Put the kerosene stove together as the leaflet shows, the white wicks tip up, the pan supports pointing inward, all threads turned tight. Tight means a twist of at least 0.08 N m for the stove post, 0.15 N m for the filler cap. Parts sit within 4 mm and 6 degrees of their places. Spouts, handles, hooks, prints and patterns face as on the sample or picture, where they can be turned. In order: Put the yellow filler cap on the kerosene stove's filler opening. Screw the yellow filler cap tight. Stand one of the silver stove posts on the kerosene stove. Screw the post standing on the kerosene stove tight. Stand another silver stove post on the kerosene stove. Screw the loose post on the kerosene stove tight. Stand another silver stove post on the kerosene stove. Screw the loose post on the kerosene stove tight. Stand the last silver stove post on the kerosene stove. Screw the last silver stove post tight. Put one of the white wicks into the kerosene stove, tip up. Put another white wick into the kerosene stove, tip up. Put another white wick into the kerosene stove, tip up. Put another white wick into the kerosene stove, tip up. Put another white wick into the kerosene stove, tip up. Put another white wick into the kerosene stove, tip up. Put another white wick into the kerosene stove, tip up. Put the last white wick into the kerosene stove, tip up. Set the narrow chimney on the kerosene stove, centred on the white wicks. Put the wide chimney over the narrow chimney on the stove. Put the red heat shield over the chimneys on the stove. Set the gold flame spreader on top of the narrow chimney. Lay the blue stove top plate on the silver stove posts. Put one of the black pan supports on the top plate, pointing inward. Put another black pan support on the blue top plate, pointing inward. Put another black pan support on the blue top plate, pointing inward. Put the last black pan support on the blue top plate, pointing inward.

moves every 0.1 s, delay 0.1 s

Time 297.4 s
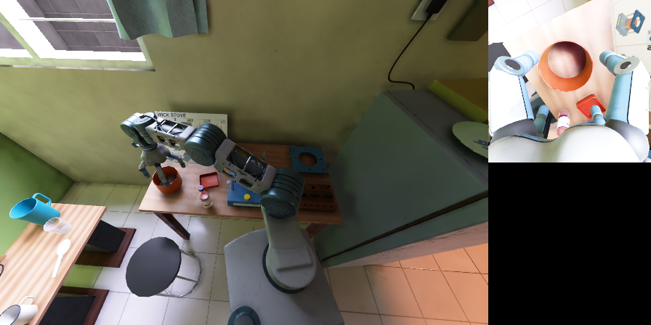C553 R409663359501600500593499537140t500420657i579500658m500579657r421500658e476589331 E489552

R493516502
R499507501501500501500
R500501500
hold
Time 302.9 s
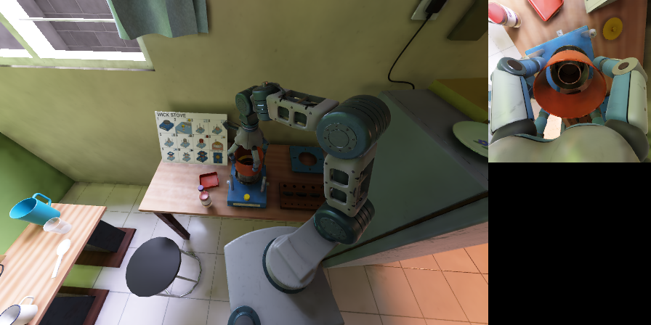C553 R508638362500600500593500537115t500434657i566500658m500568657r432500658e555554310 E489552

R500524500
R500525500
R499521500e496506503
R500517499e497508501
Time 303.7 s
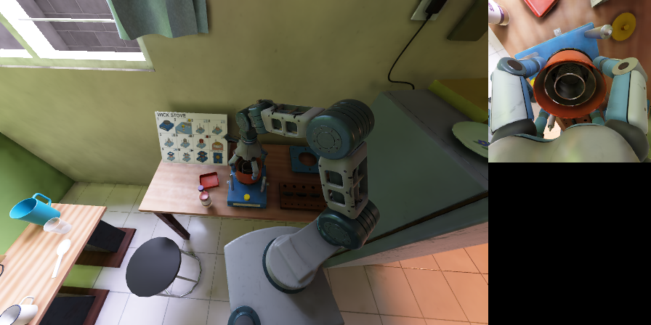C553 R508654362500600500593500537115t500434657i566500658m500568657r432500658e551558313 E489552

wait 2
R500500500t500512500i483500500m499481500r518500500
Rt500504500i494500500m500494500r506500500
Rt500499500i501500500m500501500r499500500
Rt500497500i503500500m500503500r497500500
R500499500t500495500i505500500m500505500r495500500
Rt500487500i512500500m500511500r488500500
Rt500490500i509500500m500508500r491500500
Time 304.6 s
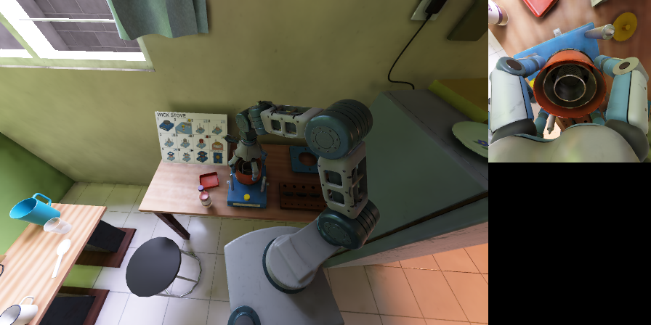C553 R508655362500600500593500537121t500431657i570500658m500571657r429500658e551558313 E489552

Rt500494500i506500500m500504500r495500500
hold
R501499500t500501500r501500500
R501497500
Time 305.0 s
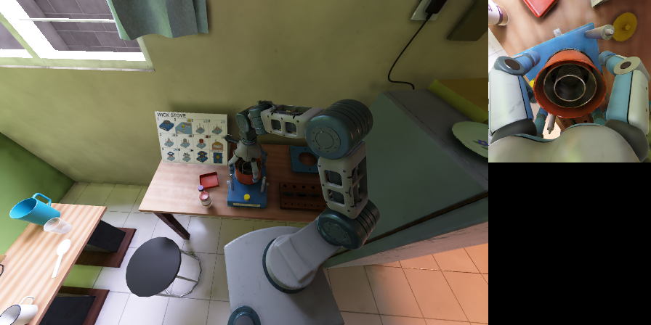C553 R508655362500600500593500537138t500421657i578500658m500578657r421500658e551558313 E489552

R500490500
R499482501
R499476504500502500500
R499475506500503500500
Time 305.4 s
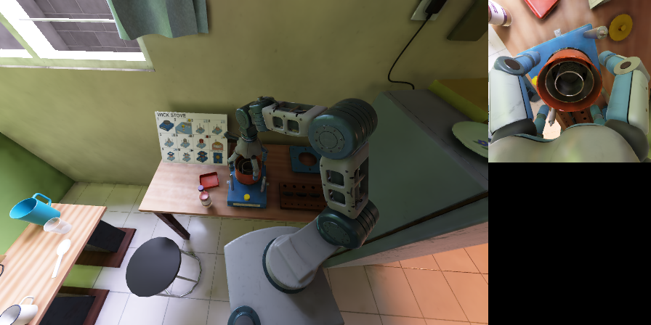C553 R508649362500600500593500537137t500422657i578500658m500578657r422500658e552557312 E489552

R499484505
hold
R500500500
hold
hold
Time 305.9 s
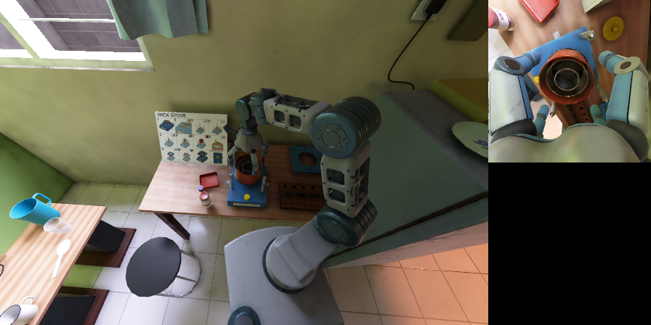C553 R508644364500600500594500535137t500422657i578500658m500578657r422500658e553556312 E489552

R500491500500501500500t500513501i489500500m500487501r511500500
R500479500500503500500m500487501
R500467501500504500500t500512500i489500500m500488500r511500500
R500458502500505500500t500511500i489500500m500490500r511500500
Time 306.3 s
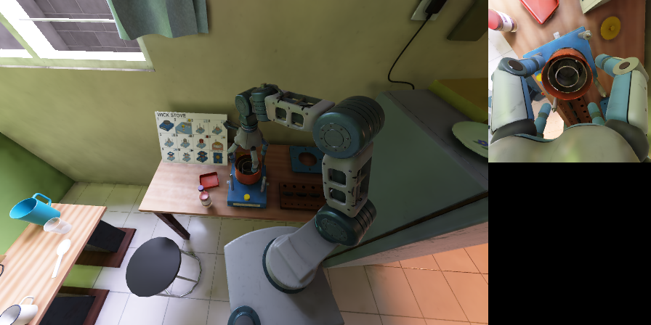C553 R508638364500600500595500532116t500433658i570500658m500568658r431500658e554555311 E489552

R501452504500506500500t500511500i489500500m500490500r511500500
R503452505500506500500t500512500i489500500m500489500r511500500
R504459509499505500500t500512500i489500500m500489500r511500500
R505470512499505500500t500512500i489500500m500488500r512500500
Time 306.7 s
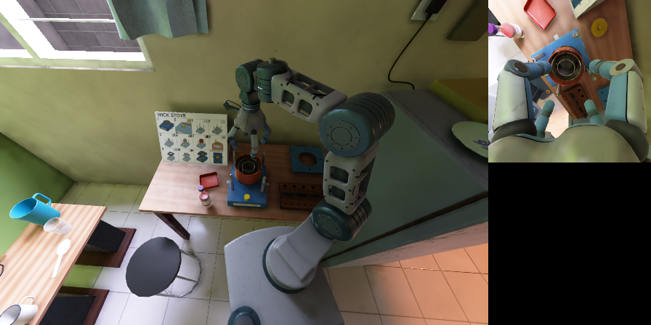C553 R509618365499600501597500524091t500446658i558500658m500557658r442500658e556552310 E489552

R506487516500504499500t500512500i488500500m500488500r512500500
R507503519500503499500t500513500i488500500m500487500r512500500
R509520522500504500500t500513500i487500500m500487500r513500500
R510533526500506500500t500513499i487500499m500486499r513500499
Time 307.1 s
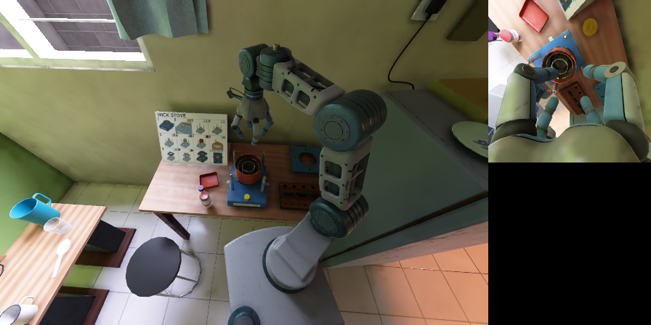C553 R511615373500600500598500519062t500462658i545500658m500543658r456500658e554553314 E489552

R508540527500506500500t500511499i487500499m500486499r513500499e496514518
R505544528500506500500t500506500i487500500m500488500r513500500
R501545528501507500500t500504500i490500500m500495500r507500500
R497545528501507500500i495500500m500496500r504500500
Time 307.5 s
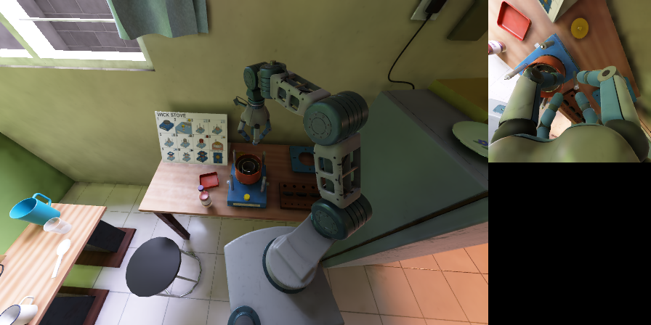C553 R514632384500600499600500510035t500474657i530500658m500528658r471500657e552558322 E489552

R492546526501507500500t500502499i498500499m500497499r502500499
R488546525501506500500t500505498i493500497m500491497r508500497
R483545525501506500500t500501500i497500499m500498499r502500499
R479544523501507500500t500503499i493500498m500494498r506500498e479526527
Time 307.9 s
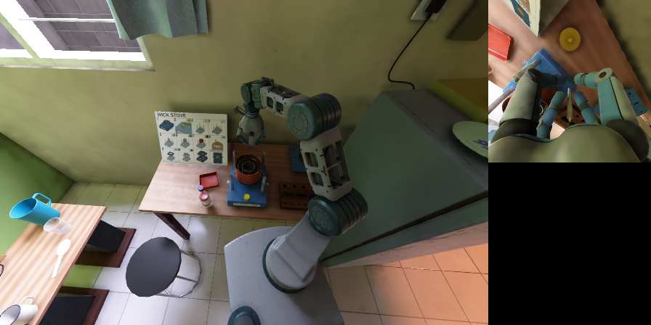C553 R510651395501600499600499500026t500477656i524500656m500523656r476500656e546566334 E489552

R477544522501507501500t500497502i502500502m500503502r498500502e480529526
R478543520501507501500t500498501e480530525
R481542517501506500500
R485539513501505500500t500499500
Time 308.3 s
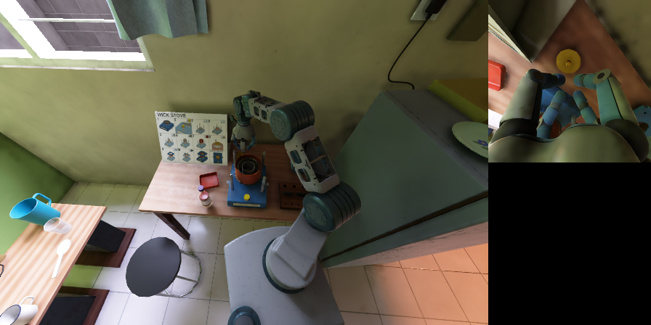C553 R502669404500600499599500490029t500476657i524500657m500524657r475500657e537578345 E489552

R491530508501504501500i501500500m500501500
R496521504
R498511501501501500500
hold
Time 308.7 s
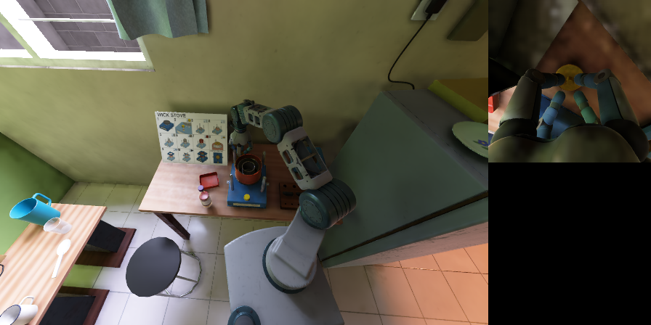C553 R498681407500600499599500485030t500475657i525500658m500525658r475500658e532586351 E489552

R500500500
hold
hold
R500506500t500505500i495500500m500495500r505500500
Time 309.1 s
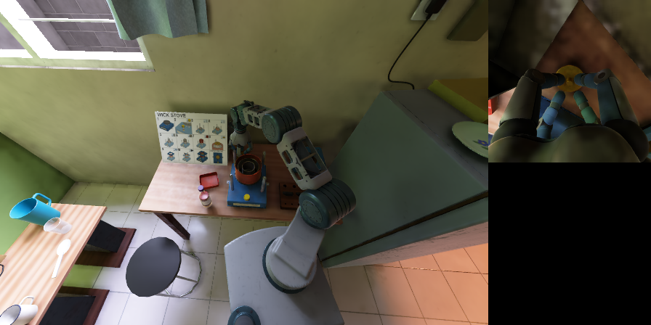C553 R498682407500600500599500485031t500475657i525500658m500525658r475500658e532586351 E489552

R500511499
R500513499t500505500i495500500m500495500r506500500
R500510500t500505500i495500500m500495500r506500500
R500506500t500505500i495500500m500495500r506500500
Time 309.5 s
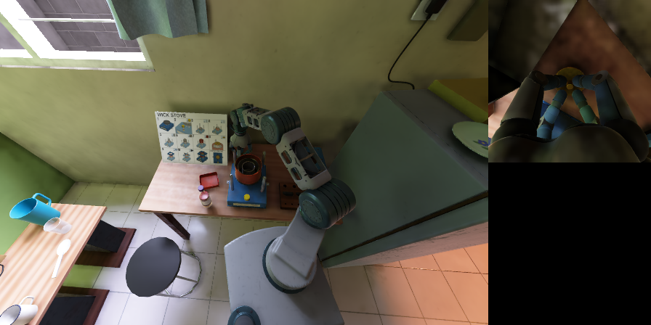C553 R498686406500600500599500485021t500480657i520500658m500520658r480500658e532588351 E489552

Rt500505500i495500500m500495500r506500500
Rt500505500i495500500m500494500r506500500
Rt500505500i495500500m500494500r506500500
Rt500501499i498500499m500498499r502500499
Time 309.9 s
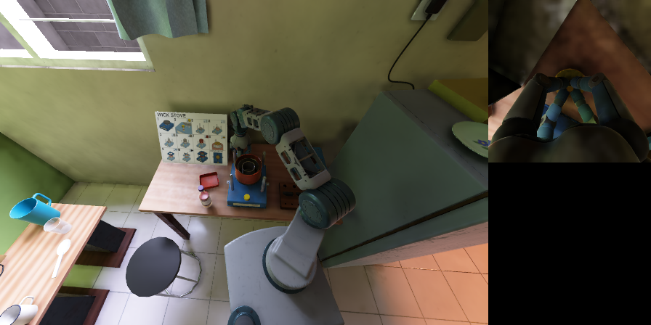C553 R498687407500600500599500485011t500485658i516500658m500515658r486500658e531588352 E489552

Rt500506496i490500494m500490494r510500494
R500500500t500511493i482500489m500482489r518500489
R500497500t500515492i477500486m500477486r523500486
R500490500t500514492m500478487
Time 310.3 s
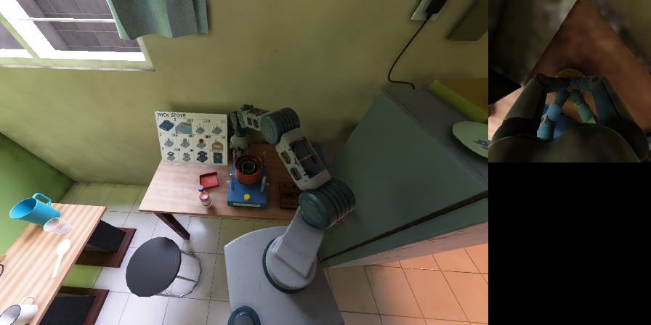C553 R498687406500600500599500485008t500487657i514500657m500513657r487500657e531588352 E489552

R501482500
R502470498500499500500m500479487e507488491
R505459495
R510452490500498500500
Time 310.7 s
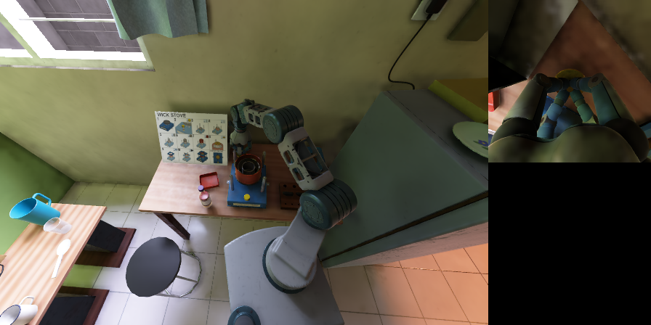C553 R499677406500600500599500486007t500487657i514500657m500513657r488500657e533585350 E489552

R515450485
R520453479500498500500
R524456475
R525459470499498500500
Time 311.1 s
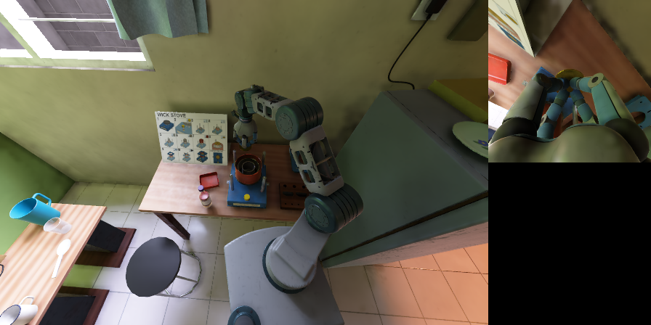C553 R506657399500600501599500488007t500487657i514500657m500513657r488500657e540573341 E489552

R522461467
R515461464499498500500
R507461461
R499462460499498499500
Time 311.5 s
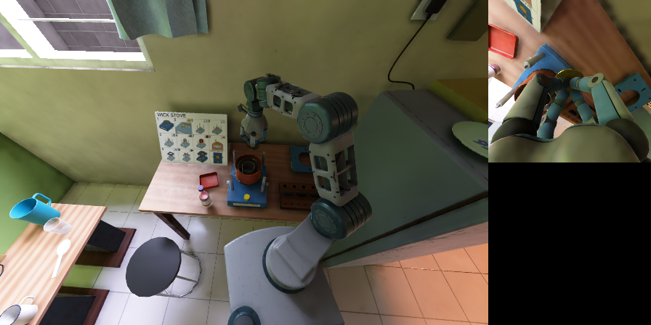C553 R514640385499600501600501491007t500487657i514500657m500513657r488500657e550561326 E489552

R492465461
R488476464499499500500
R488489468499499500500
R490507475499499500500e502501487
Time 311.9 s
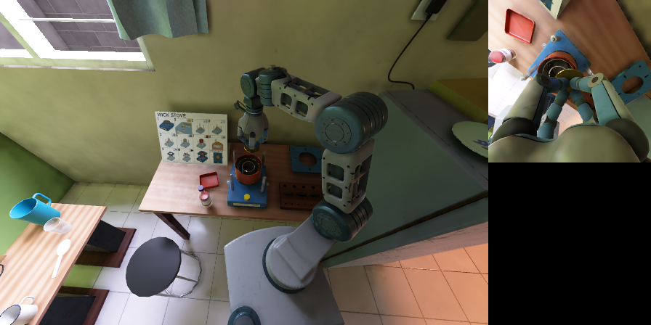C553 R511628369500600501600500492007t500487657i514500657m500513657r488500657e555554313 E489552

R492523482499499500500
R495534488499498500500
R497537494
R499530497
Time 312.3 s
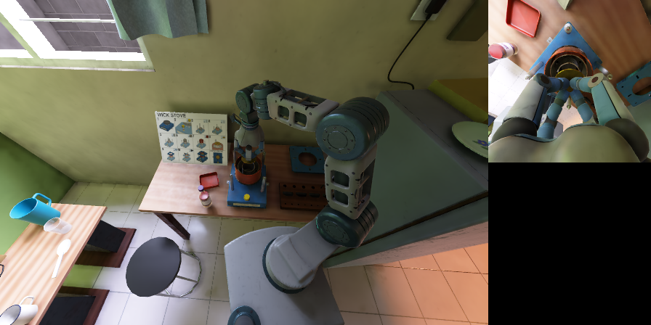C553 R508638362500600500600500495007t500487657i514500657m500513657r488500657e555555310 E489552

R500520499
R500511500
R500505500
hold
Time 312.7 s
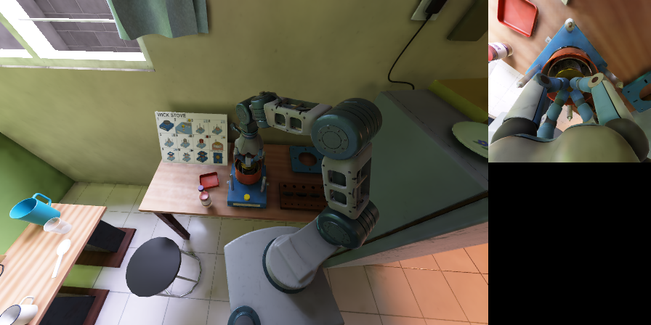C553 R508646362500600499600500495007t500487657i514500657m500513657r488500657e553556311 E489552

hold
R500502500501499498500
R500506499501499497500
R499508499500500498500
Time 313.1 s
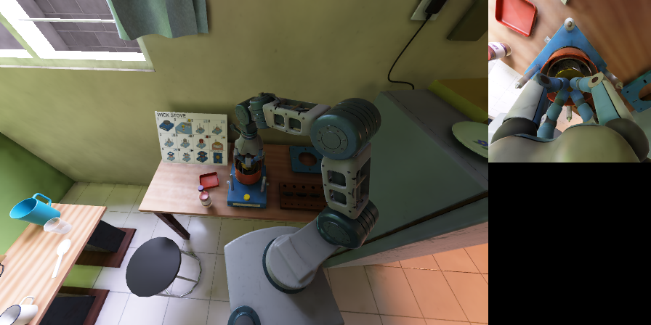C553 R508647362502600500600498495007t500487657i514500657m500513657r488500657e553556311 E489552

R500509500
R501509500
R500507500
R500504500
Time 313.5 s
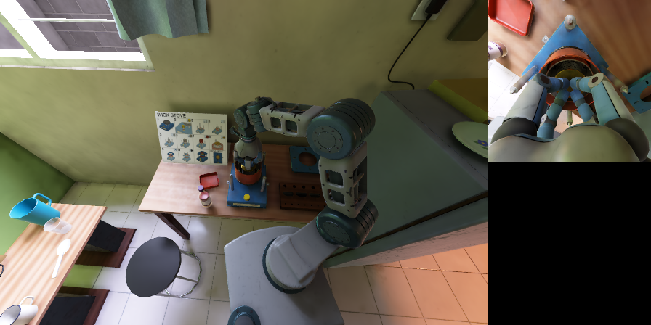C553 R508651361503600500600497495007t500487657i514500657m500513657r488500657e551557312 E489552

hold
hold
R500500500
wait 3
Rt500508496i486500492m500486492r513500492
R500501500t500501499i498500499m500498499r502500499
Rt500498500i502500500m500502500r498500500
Rt500496500i504500500m500504500r496500500
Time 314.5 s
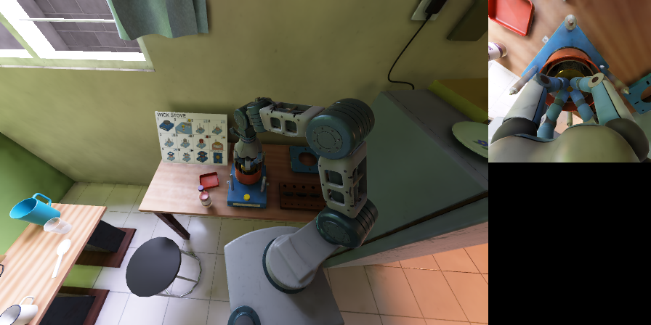C553 R508651362503600500600497495009t500486657i515500657m500514657r487500657e551557313 E489552

Rt500492500i508500500m500508500r491500500
Rt500490500i509500500m500509500r489500500
Rt500490501i510500500m500506500r488500500
Rt500492501i508500500r491500500
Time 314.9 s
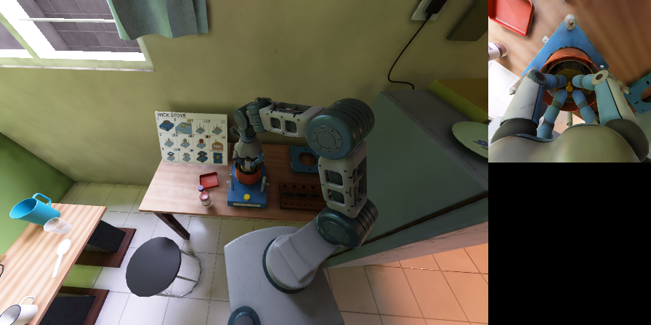C553 R508651362503600500600497495025t500478656i522500657m500522657r479500657e551557313 E489552

hold
R500500500t500498501i499500500m500497499r501500500
R500496500t500506498i488500496m500489495r512500496
R500487500t500512495i479500492m500481491r520500492
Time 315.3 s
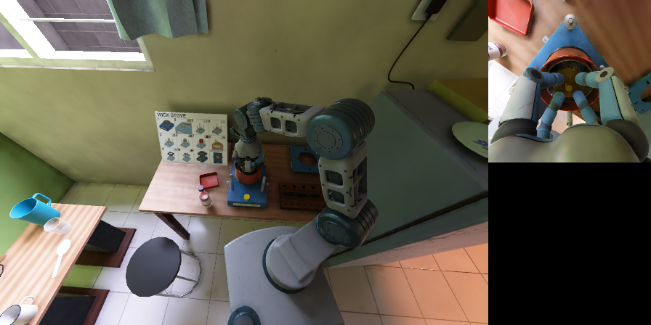C553 R508651361503600500600497495029t500474657i527500657m500522657r474500657e551557312 E489552

R503479500500498500500t500514494i478500490m500480490r522500490
R509478502500494500500t500497503i506500504m500509504r494500504
R512483502500492500500t500492505i512500506
R508491502
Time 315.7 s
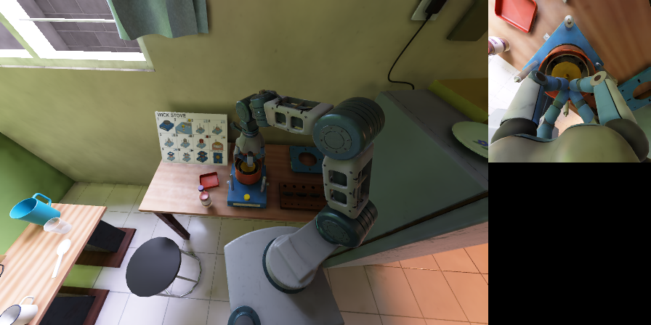C553 R511643362503600500600497501012t500482655i515500654m500513654r485500654e553555311 E489552

hold
Rr498500500
R500500500
hold
Rt500493502i511500504m500507502r489500504
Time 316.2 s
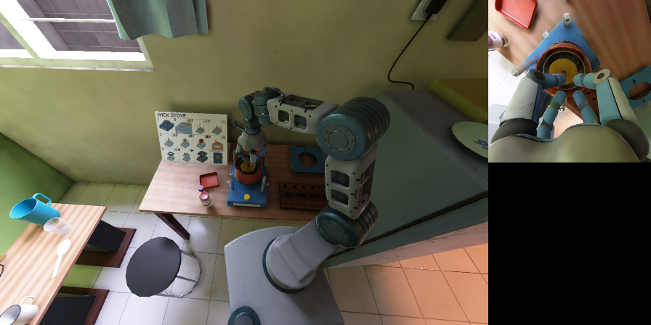C553 R512642362503600500600497503027t500477658i523500657m500523658r476500657e555555310 E489552

Rt500474506i533500507m500528506r467500508
Rt500458506i574500497m500546505r426500497
Rt500444499i581500485m500557500r419500485
Ri562500481m500548495r438500480
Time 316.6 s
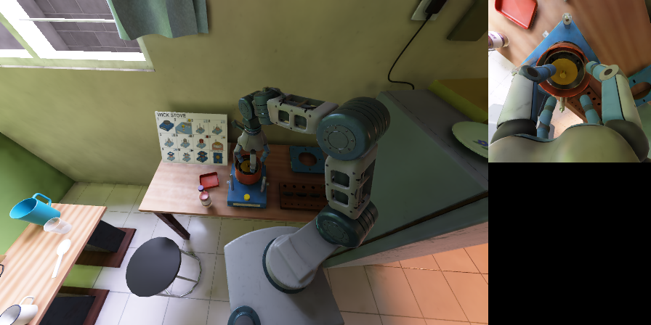C553 R512642362503600500600497503090t500445664i569500664m500554664r431500664e555555310 E489552

Rt500471494i532500484m500531494r468500484
Rt500487496i514500490r486500490
Ri513500490r489500492
R500499500500499500500t500501499m500498499r490500492
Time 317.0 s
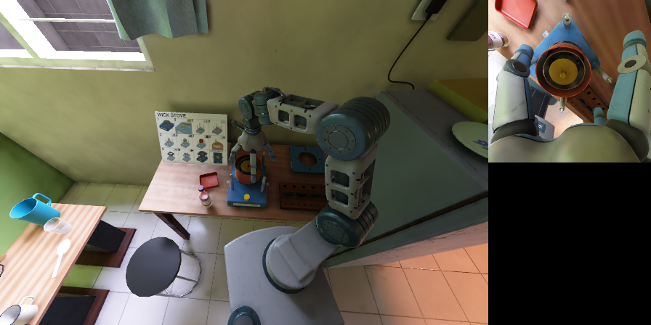C553 R512642362503600500600497503160t500408658i615500645m500592658r385500645e555555310 E489552

R507498501500496500500t500511500m500489499
R517497503500492500500t500512500
R531499506500487500500t500511499m500490499
R542502509500482500500t500511500m500489500
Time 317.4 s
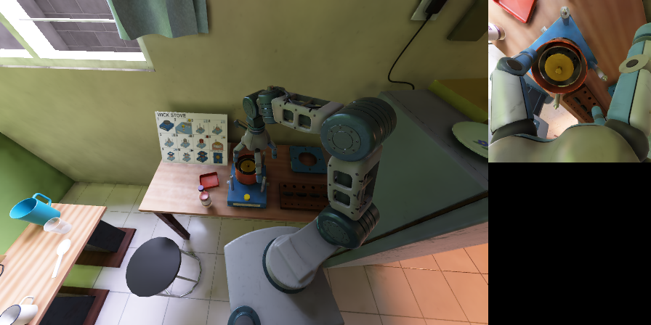C553 R517641363502600501599497512146t500418658i624500638m500583658r376500638e557554309 E489552

R549505511500479500500t500511500m500488500
R553506511500477500500t500512500m500488500
R554508511500476500500t500511500m500489500
R554508511500476500500t500511500m500489500
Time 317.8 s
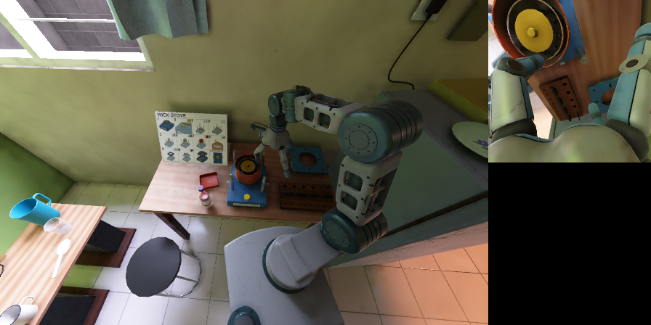C553 R538643368502600501591498542120t500432658i624500638m500570658r376500638e564553306 E489552

R553509510500476500500t500512500m500488500
R553510511500477500500t500512500m500488500
R553513511499477500500t500512500m500488500e517509505
R552516511500476500500t500512500m500488500
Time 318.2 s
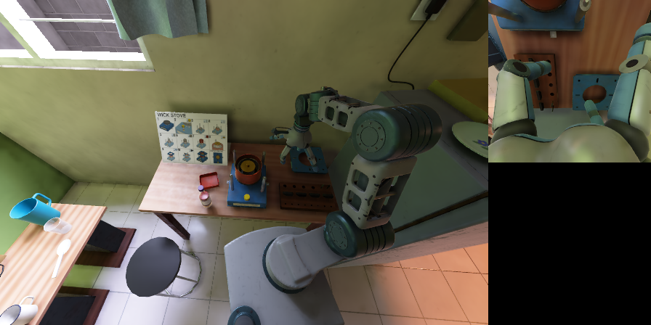C553 R560647373500600501571499570092t500446658i624500638m500557658r376500638e572554306 E489552

R550521509500476499500t500512500m500488500
R547525510500476499500t500505500m500489500
R542532510500476500500t500504500m500494500
R537538508500477500500m500498499
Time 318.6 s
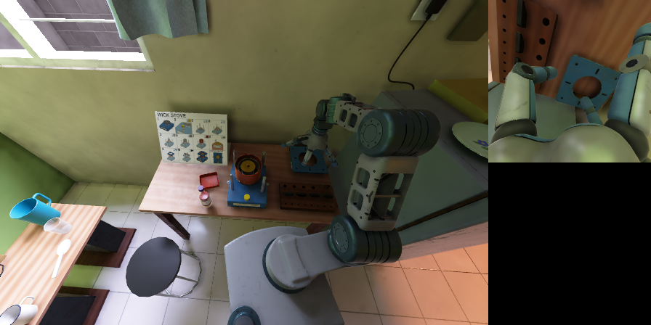C553 R581657377500600500542500591068t500457658i624500638m500544658r376500638e579559311 E489552

R527542505500478499500t500507498i499500501m500493498r502500502
R518542504500480499500t500501500i500500499m500498500r499500500
R509535502500484499500i500500499
R503526501501490500500i501500499r499500499
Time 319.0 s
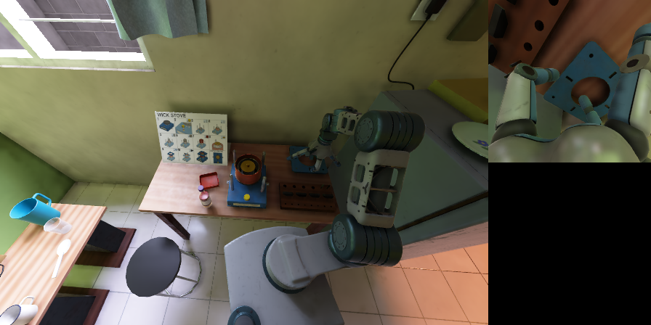C553 R591674379500600499513501599059t500461657i623500638m500540657r376500639e584566320 E489552

R500514500501495500500
hold
hold
hold
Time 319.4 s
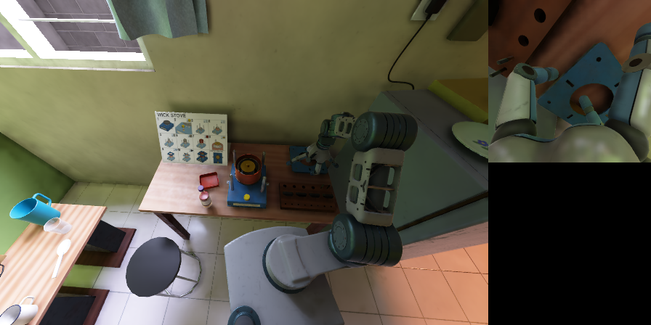C553 R592679379500600500505500600062t500460658i625500637m500541658r376500638e585569323 E489552

hold
R500507500t500505500m500495500e501506501
R500514499e501509503
R500516499t500505500m500495500
R500513500t500505500m500495500
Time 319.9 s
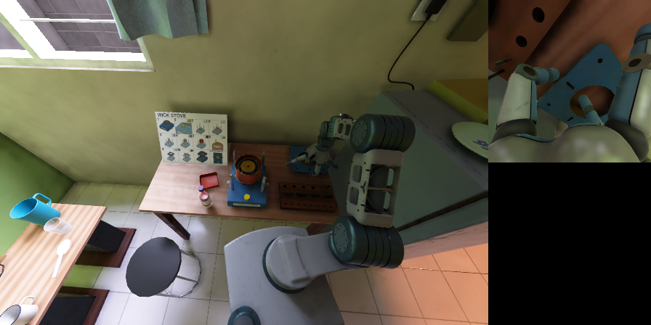C553 R592682379500600500506500600056t500463658i625500637m500538658r376500638e585571324 E489552

R499507500t500505500m500495500
Rt500505500m500495500
Rt500505500m500495500
R500500500t500505500m500495500
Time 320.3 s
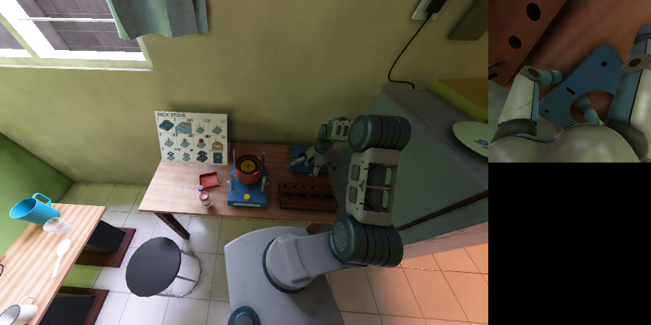C553 R592685379500600500506500600045t500469658i625500637m500532658r376500638e585572325 E489552

Rt500505500m500495500
Rt500501500m500495500
Rt500503498i499500501m500496498
Rt500508496i495500504m500489495r504500503
Rt500513495i493500506m500483492r507500506
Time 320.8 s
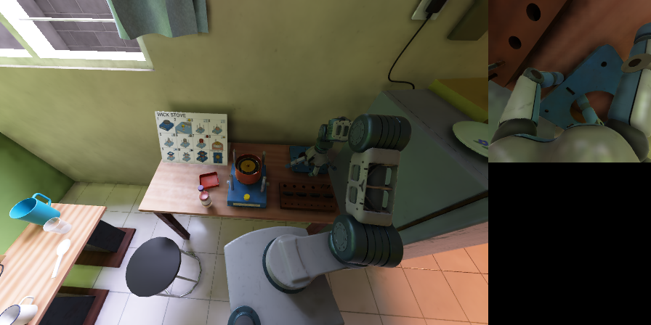C553 R592685379500600500506500600038t500472658i625500638m500528658r376500638e585572325 E489552

Rt500513495m500482492
R500498500i493500505r507500505
R500496500i493500505m500482492r507500505
R500489500i493500505r507500505
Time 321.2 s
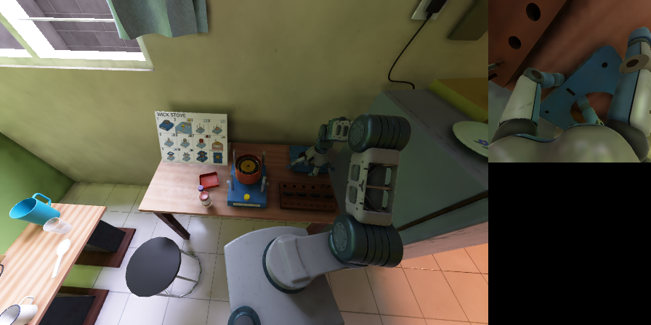C553 R592685379500600500506500600034t500474657i618500643m500528657r383500644e585572325 E489552

R500481500500499500500i493500505r507500505
R499470500500495500500i493500505r507500505
R499462500501490500500t500510496i493500504m500480491r507500504
R497458499501485500500i493500504m500481491r507500504
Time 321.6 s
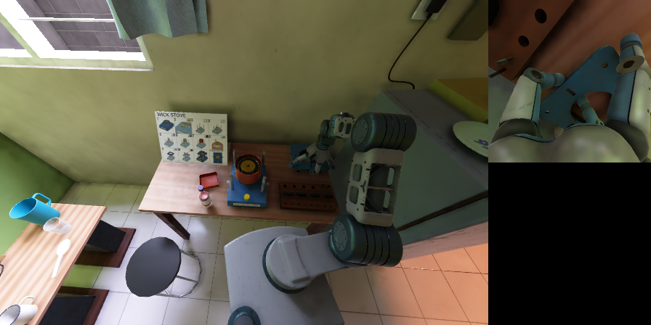C553 R592678379500600499503501600035t500475657i609500649m500528658r391500649e585569322 E489552

R494458498501482500500i492500504m500480491r508500504
R489459497500480500500i493500504r508500504
R485461496500480500500
R480464495500481500500
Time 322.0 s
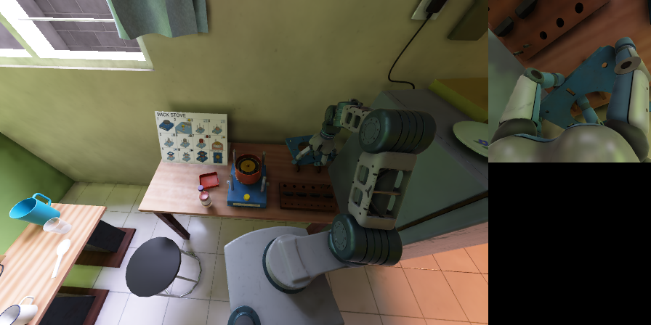C553 R589660378500600500478500598035t500474657i604500652m500528658r396500652e583561315 E489552

R476467494500481500500
R472470493500480500500
R470473492501480500500
R466478491501481501500
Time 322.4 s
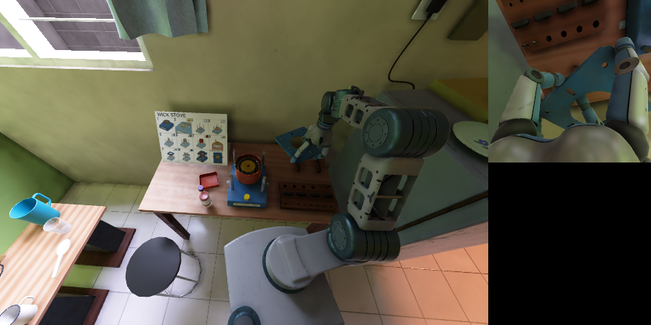C553 R579646376500600499451501587035t500474657i604500653m500528658r396500652e579556308 E489552

R464482490500481501500
R463486490500480500500
R462488490500480500500
R461490489500481501500
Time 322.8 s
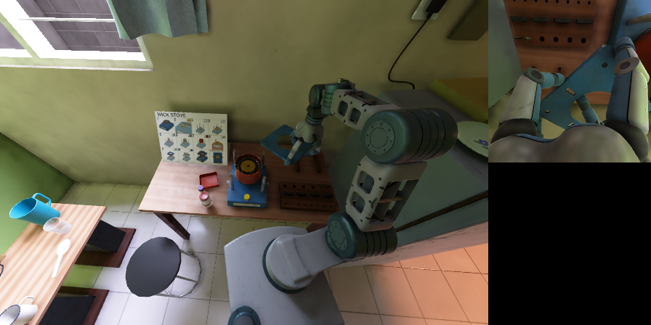C553 R565639372501600500428501569035t500474657i604500653m500528658r396500652e574553303 E489552

R460492489500481501500
R460494489500480501500
R460495489500480501500
R460498489500481501500
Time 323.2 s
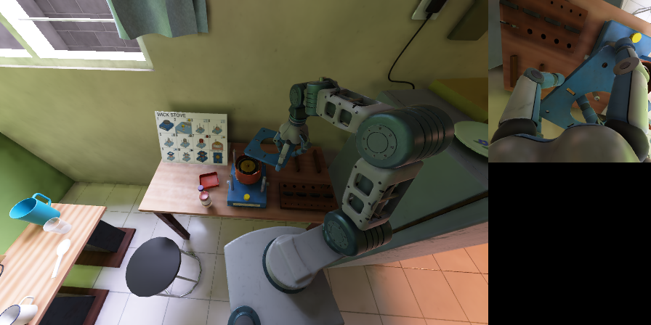C553 R548636367501600500411501546035t500474657i604500653m500528658r396500652e570551301 E489552

R461501489500481501500e490503500
R464507491500481501500
R470513491500483501500
R481516495500487501500
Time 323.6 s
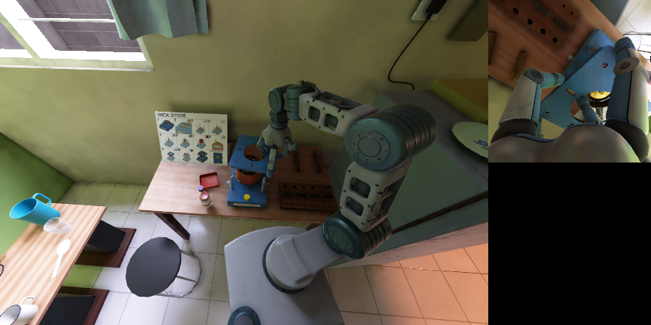C553 R532637362501600500402501519035t500474657i604500653m500528658r396500652e565552302 E489552

R491514498500492501500
R498508499
R500504500
hold
